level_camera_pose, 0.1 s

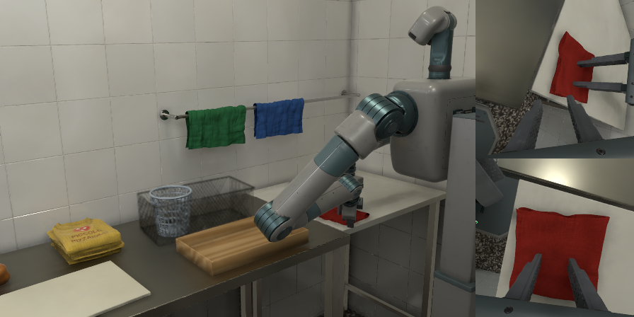R 436 695 1842, 0 100 0, -68 0 73, 49. L 422 661 1695, 21 70 68, 21 -71 67, 45. Base. Camera 710, -1 24 97, 100 2 0
R609674711500600500432500573049 L605665674521570568521429567045 B500500500

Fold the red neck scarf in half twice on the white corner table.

R609674711500600501432500573049 L606665672522570568522429567045
